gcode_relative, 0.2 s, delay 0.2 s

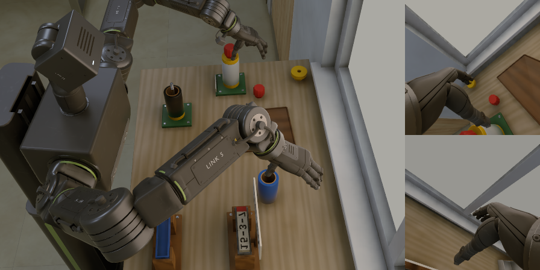R 557 -114 375, 0 0 -100, 100 0 0, 81, tips 13 -10 103, 18 89 104, 3 90 105, -11 90 102, -24 88 86. L 423 432 201, -2 2 -100, -98 -21 1, 81, tips 13 8 104, 20 -87 105, 6 -86 105, -8 -34 55, -18 -32 50. Base. Camera 506 -691 1239, -14 61 -78, 99 13 -7

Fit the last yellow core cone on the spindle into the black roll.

T2 G91 G1 X28.0 Y18.9 Z-18.4 A-0.2 B-0.3 C6.9 S80.6
